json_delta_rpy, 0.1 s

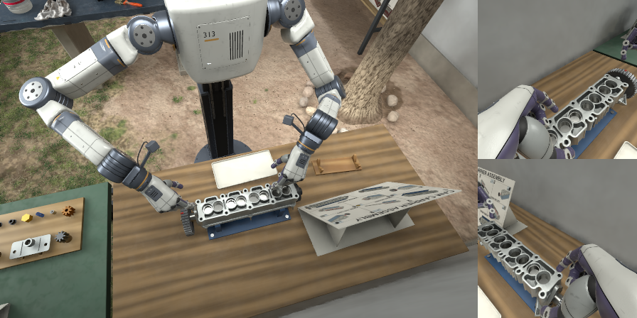R 481 -241 232, -15 47 -87, 95 31 0, 39, tips 15 9 124, 15 84 126, 6 43 74, -10 40 66, -21 39 59. L 501 48 232, -21 -45 -87, -90 43 0, 40, tips 15 -9 124, 15 -85 126, 7 -44 74, -10 -40 65, -21 -39 59. Base. Camera 787 -171 950, -46 16 -87, 31 95 1

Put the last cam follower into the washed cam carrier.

{"right": {"position": {"x": -7.9, "y": -12.2, "z": 6.8}}, "left": {"position": {"x": -6.3, "y": 15.2, "z": 6.8}}}
